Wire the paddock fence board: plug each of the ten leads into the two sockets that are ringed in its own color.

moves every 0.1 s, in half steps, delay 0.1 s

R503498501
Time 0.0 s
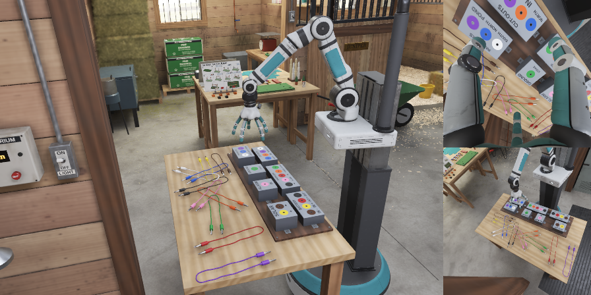C525 R528665643500600500503500400158t500410647i585472647m553573647r447573647l415472647e608539641

R503494501
R503482501e500484500
R501466502e498466501
R502452504e500456500
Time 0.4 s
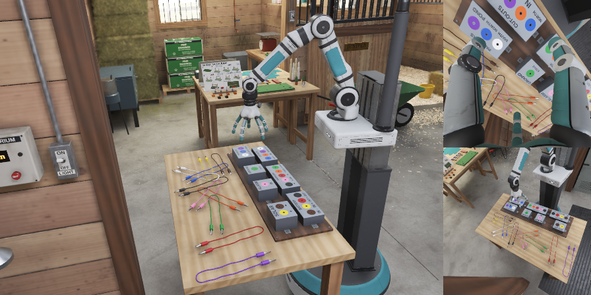C525 R528661643500600500503500400158t500410647i585472647m553573647r447573647l415472647e608536641

R503448503e504456500
R503450501e504458500
R501458502e500460500
R501458502e498460501
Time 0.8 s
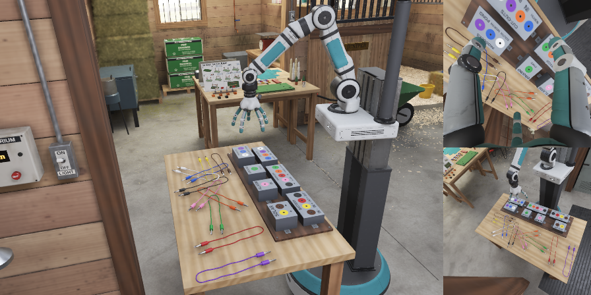C525 R528651643500600500503500400158t500410647i585472647m553573647r447573647l415472647e609528641

R503458501e500460500
R503460501e500460500
R503468503e494462501
R502482504e491472500
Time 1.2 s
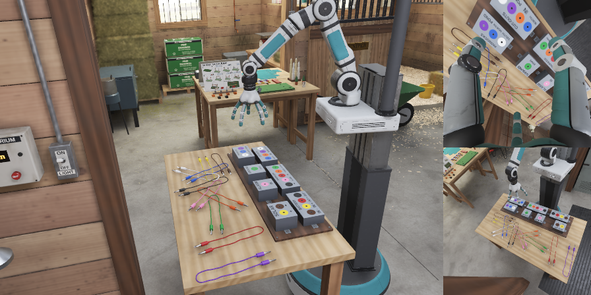C525 R528643643500600500503500400158t500410647i585472647m553573647r447573647l415472647e609519641

hold
hold
R504498500
hold
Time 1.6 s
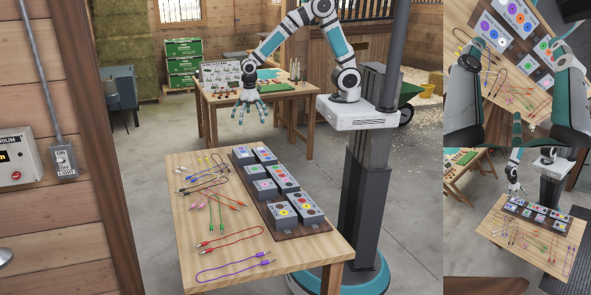C525 R528642643500600500503500400158t500410647i585472647m553573647r447573647l415472647e608516641

hold
Rt500509504i495502502m497496502r503496502l505502502
Rt500540510i479509508m486482508r514482508l521509508
Rt500572506i457517510m472463510r529464510l543519510
Rt500593487i445522506m466455507r535456507l554524506
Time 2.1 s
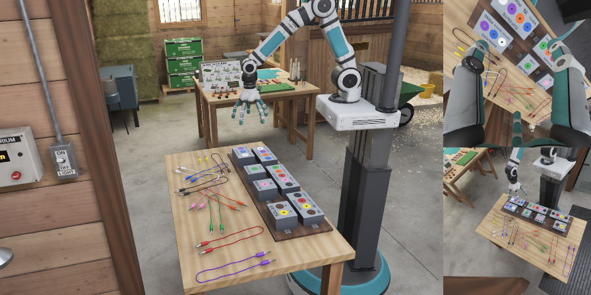C525 R528642643500600500503500400149t500422651i580474649m550569649r450569649l420474649e608516641

Rt500579474i459516502l540518502
Rt500547476i478509500m486481500r515481500l521510499
Rt500519487i494503500r505494499l506503500
Rt500503498i496501498m497496498r503496498l504501499
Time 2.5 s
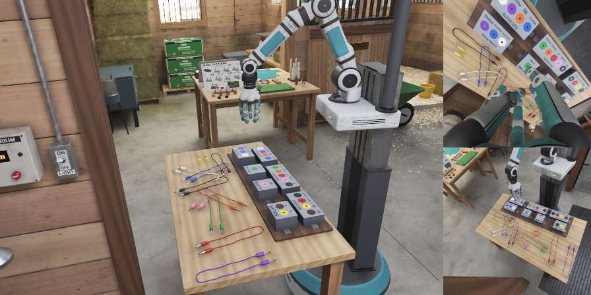C525 R528642643500600500503500400040t500519635i531494656m518527657r483528657l468496656e608516641

Rt500493506i491501489m495492490r504493489l509500490
Rt500485510i492499472m496494471r503493473l513499472
Rt500481512i500496457m500499458r500496458l502494457
Rt500486508i506495463m504505465r495504462l496494465
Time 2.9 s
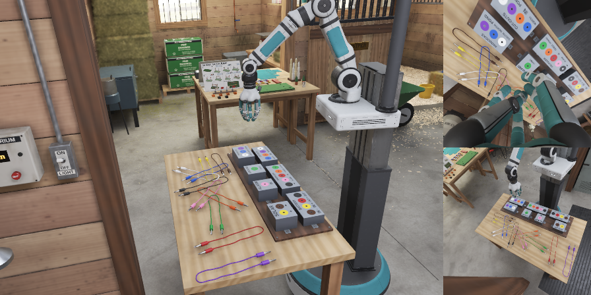C525 R528642643500600500503500400023t500517637i519496646m511516647r489518646l481498646e608516641

Rt500487507i507496481r498505478l491495481
Rm502503490r498503490
Rt500496502i503499497m502502495r498502497l496499497
Rt500498501l498499496
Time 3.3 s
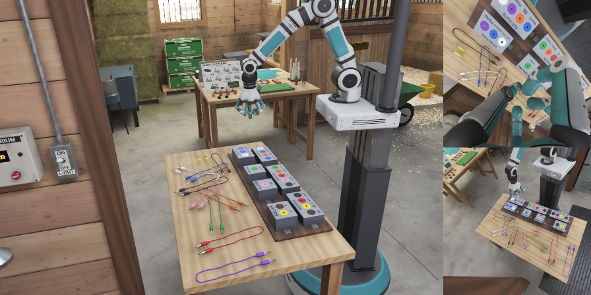C525 R528642643500600500503500400019t500502646i524492612m515520610r485520610l476492612e608516641

Ri501500497 B503506500
B509518500
Rr500501500 B516532500
B520540500
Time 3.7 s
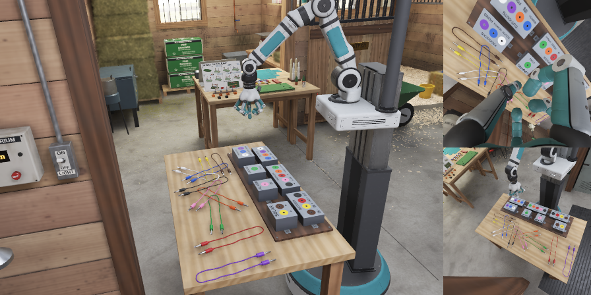C525 R527641641500600500503500400020t500500647i526491608m516521608r484521608l475491608e606516638

B520541500
B516533500
B509519500
hold
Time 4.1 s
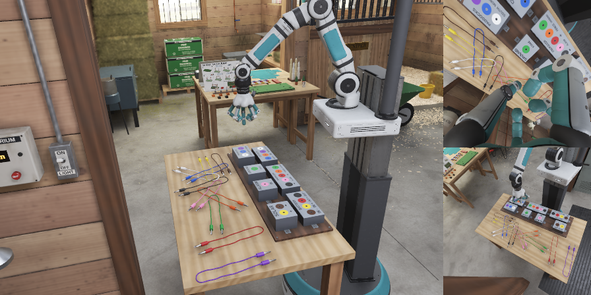C525 R518642622500600501503501400020t500500647i526492608m516521608r484522608l474491608e599516621

hold
hold
hold
hold
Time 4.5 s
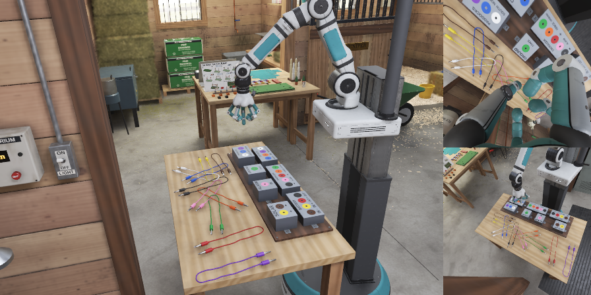C525 R519641623500600500503500400020t500500647i526492608m516521608r484522608l474491608e599516620

hold
hold
hold
hold
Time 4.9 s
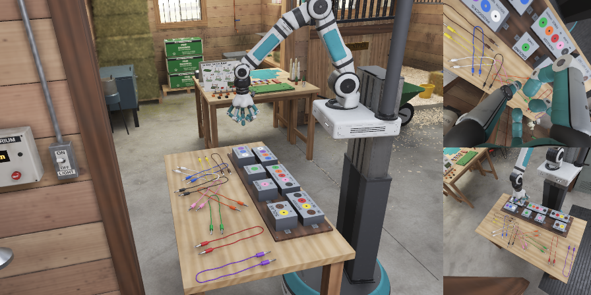C525 R518642621500600500503500400020t500500647i526492608m516521608r484522608l474491608e598516619

hold
R490482467496510502500
R477470432493518505500
R469478413493522505500
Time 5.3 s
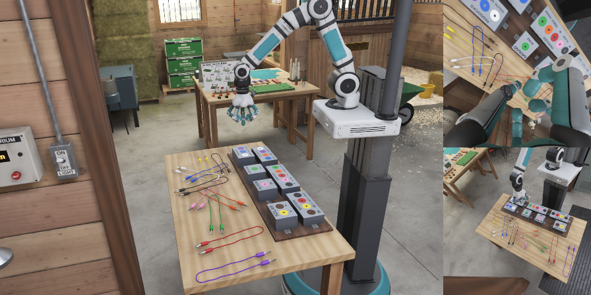C525 R516639617499600498498498400020t500500647i526492608m516521608r484522608l474491608e599516618

R467496408493522503500
R466508406492522506500
R467514408492522506500
R470518411492522506500
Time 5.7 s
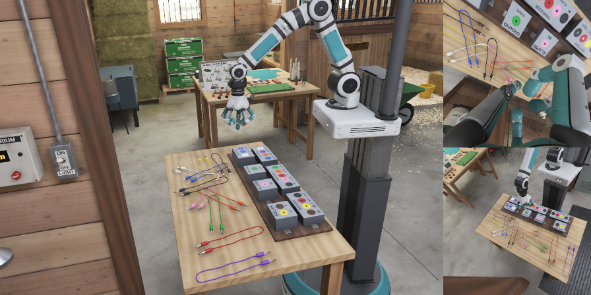C525 R509639598496600495483494402020t500500647i526492608m516521608r484522608l474491608e595518613

R468520411492522506500
R468524411490522507500
R468526411490520507500
R471530412492520506500
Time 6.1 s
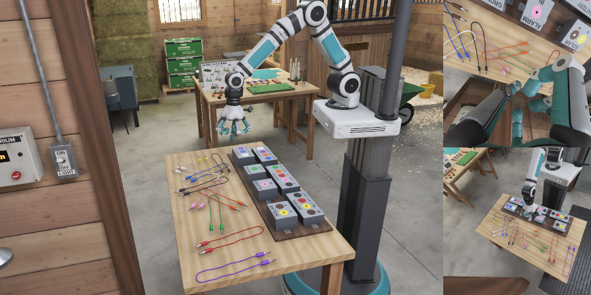C525 R501645575490599490465487407020t500500647i526492608m516521608r484522608l474491608e586524604

R471532412491522504500
R470536415491522504500
R470538417492522506500
R470540417492522506500
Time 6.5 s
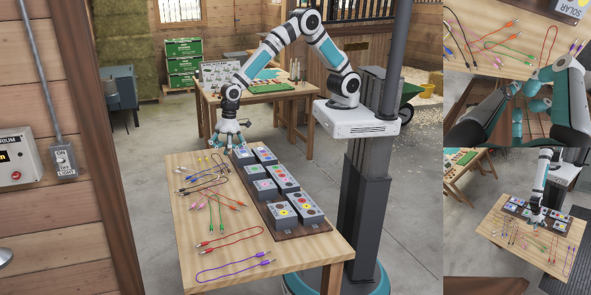C525 R493652556485598486451481415020t500500647i526492608m516521608r484522608l474491608e578532595

R470542417492522506500
R472546421492522506500
R473550422492520506500
R474556424492520506500
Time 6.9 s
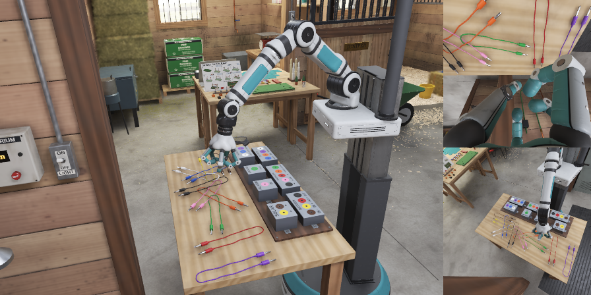C525 R487661539480597484440475424020t500500647i526492608m516521608r484522608l474491608e573540587

R474560426492522508500
R477564432490522507500
R477568436490522507500
R480574443492522506500
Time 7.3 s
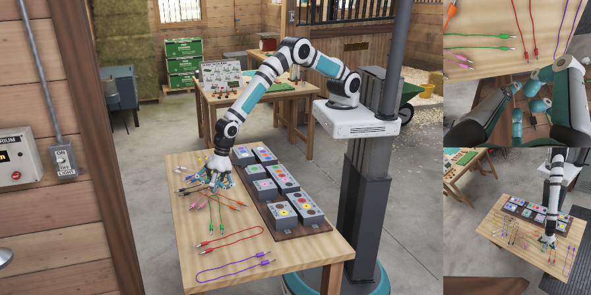C525 R481675522474595482429469436020t500500647i526492608m516521608r484522608l474491608e567554577

R482580449492522506500
R486586458492522506500
R489590470492520506500
R495580483494518507500
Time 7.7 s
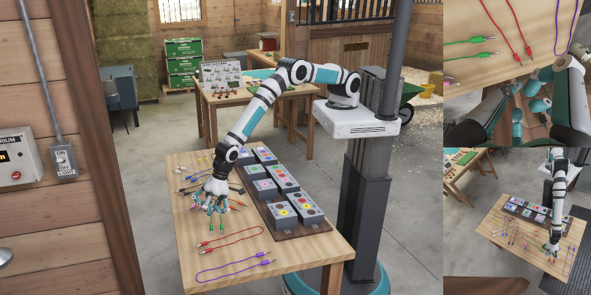C525 R476695509467593482420462453020t500500647i526492608m516521608r484522608l474491608e563577568

R498564494495514504500
R501534502
R502508506499502503500
hold
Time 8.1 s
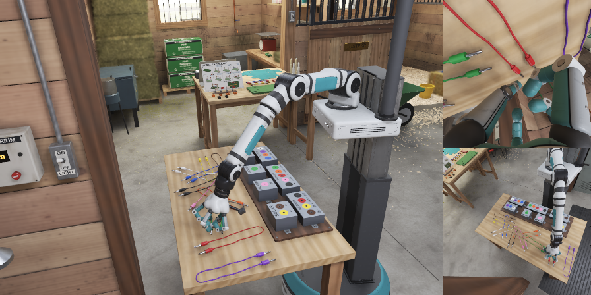C525 R476707507463591483418459461020t500500647i526492608m516521608r484522608l474491608e562585566

hold
R501498502
hold
Rt500513488
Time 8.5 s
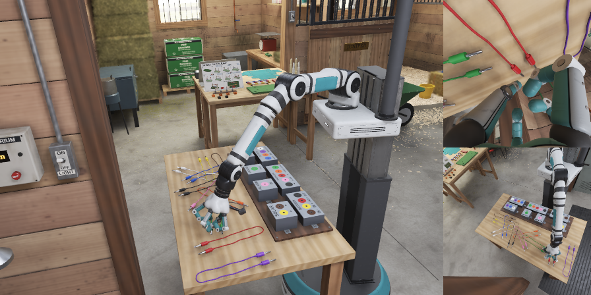C525 R475707507462591483418459461020t500500647i526492608m516521608r484522608l474491608e562585566

Rt500518484
Rt500517482
Rt500513482
Rt500509482
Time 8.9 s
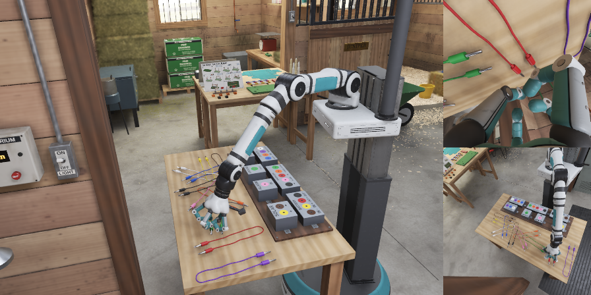C525 R475707507462591483418459461032t500518630i526492608m516521608r484522608l474491608e562585566

Rt500507482
Rt500504482
Rt500503485
hold
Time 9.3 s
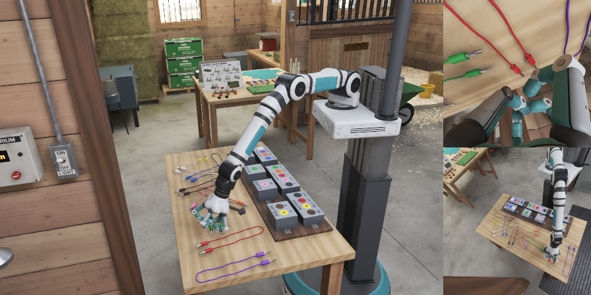C525 R475707507462591483418459461038t500527607i526492608m516521608r484522608l474491608e562585566

hold
hold
hold
R504494505
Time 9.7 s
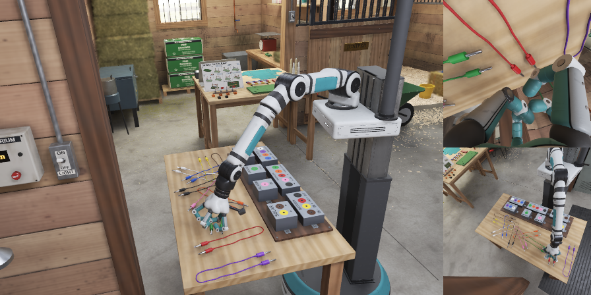C525 R475707507462591483418459461039t500529600i526492608m516521608r484522608l474491608e562585566

hold
hold
hold
Rm495494503r504494503
hold
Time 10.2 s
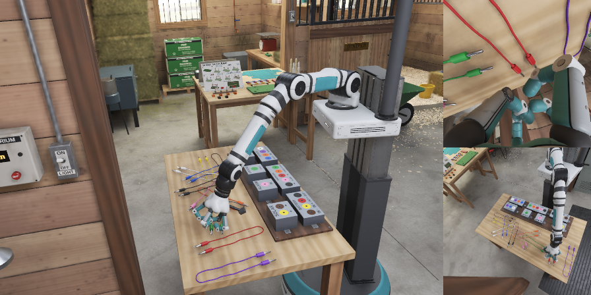C525 R476706508462591483418459461038t500528600i526492608m516521609r485521609l474491608e562584566

Rm495494502r505494502
Rm496495503r504494502
Rm497497504r503496503
Rm498498504r502497504
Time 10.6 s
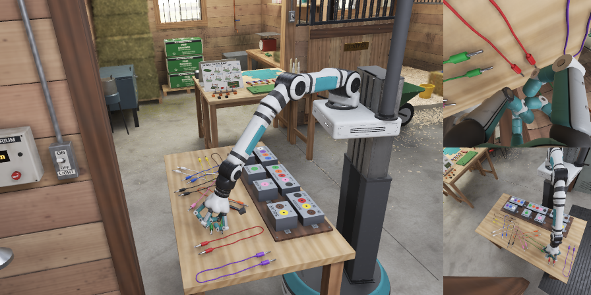C525 R476706508463591483418459461027t500528600i526492608m511514614r489515613l474491608e562584566

Rm499499505r501499505
Rm500500505r500500505
Rm501501506r500501506
Rm501502506r499502506
Rm501502506r499502506
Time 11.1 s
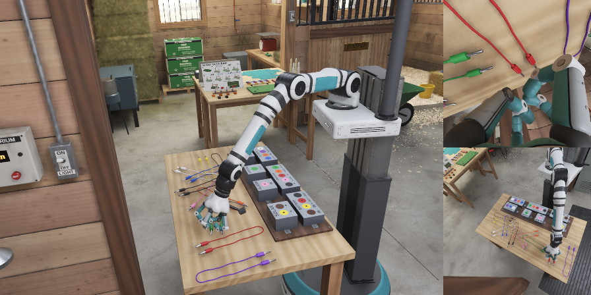C525 R476706508463591483418459461027t500529600i526492608m510514621r489514620l474491608e562584566

Rm502502506r498502506
Rm495493501r505493501
Rm500499504r501499504
Rm500501505r500501505
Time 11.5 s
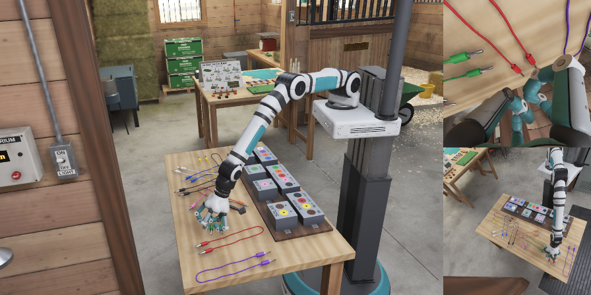C525 R476706508463591483418459461026t500528600i526492608m510514627r490513626l474491608e562584566

Rm503504506r497504506
Rm503504506r497504506
Rm503503505r497503506
Rm503503505r497503505
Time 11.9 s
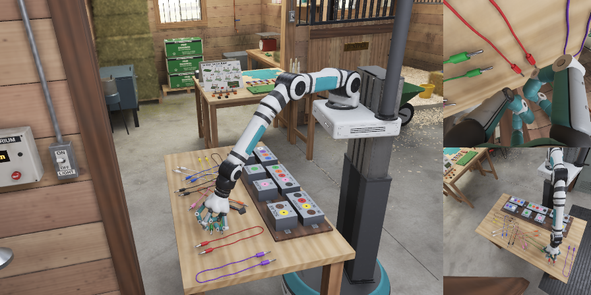C525 R476706508463591483418459461031t500528600i526492608m512517633r488517633l474491608e562584566

Rm502503505r497504505
Rm502504505r497504505
Rm502504505r498504505
Rm503504505r498504505
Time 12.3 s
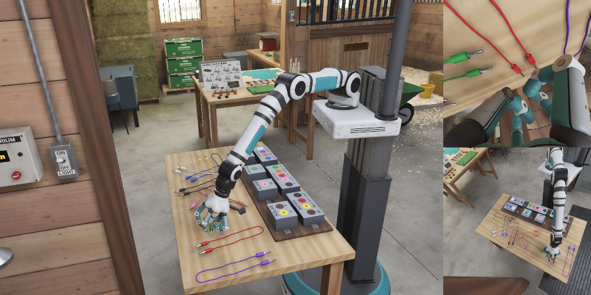C525 R476706508463591483418459461038t500528600i526492608m515521639r484521639l474491608e562584566

Rm503504504r497504504
Rm503504504r497504504
R503502501
R503530501m502503502r498502502
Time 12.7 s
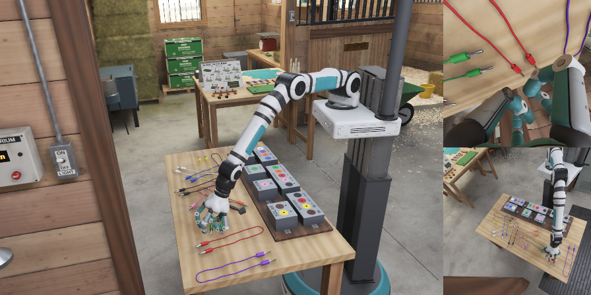C525 R476706508462591483418459461046t500529600i526492608m519526645r481526645l474491608e562584566

R503558501r499502502
R502562504m501501501r499501501
R501546502498500501500t500499499
R502530504
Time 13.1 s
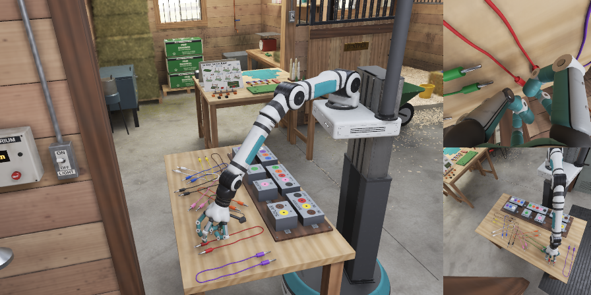C525 R476718508463591483418459461049t500528600i526492608m520528646r480528647l474491608e562593565

R503518503
R503506501t500500501
hold
hold
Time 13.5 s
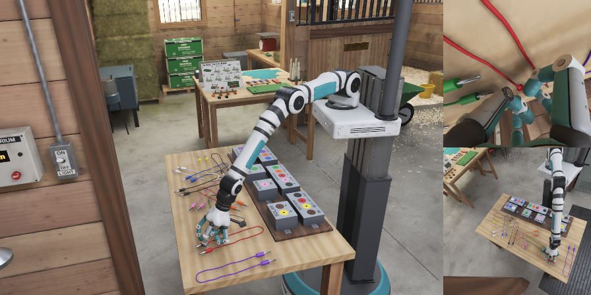C525 R476722507463591482418459461049t500528600i526492608m520528647r480528647l474491608e562598565

Rm497496501r503496501
hold
Rm497496501r503496501
Rm497496501r503496501
Rm497496501r503496501
Rm497496501r503496501
